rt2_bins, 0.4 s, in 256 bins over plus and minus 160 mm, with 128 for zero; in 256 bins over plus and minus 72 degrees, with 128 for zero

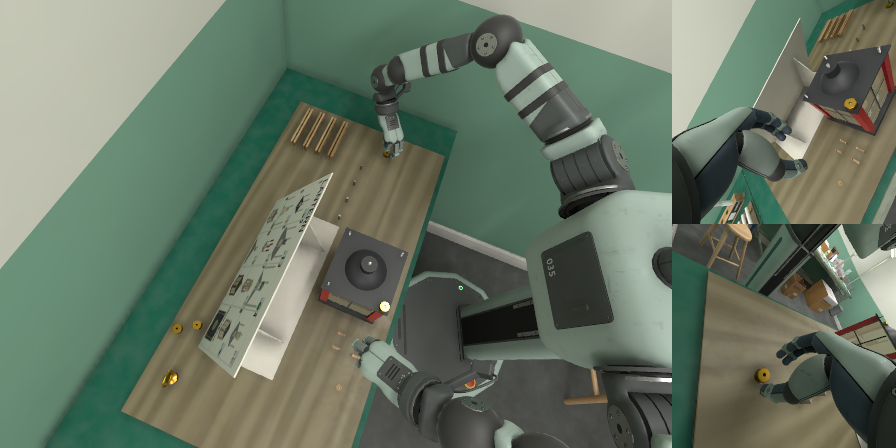R 372 -463 52, 0 0 -100, -43 90 0, 40, tips 12 13 105, 20 66 106, 5 66 106, -8 34 56. L 455 139 290, 1 0 -100, -78 63 0, 39, tips 13 -14 104, 20 -66 105, 6 -66 105, -8 -34 55. Base. Camera 572 147 880, -6 -38 -92, -100 -5 8

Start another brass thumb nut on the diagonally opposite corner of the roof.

0 128 129 124 128 128 128 145 128 132 128 128 125 128 128 125 128 128 128 128 128 128 128 128 128 128 130 128 128 128 128 128 128 128 128 128 128 128 128 128 128 128
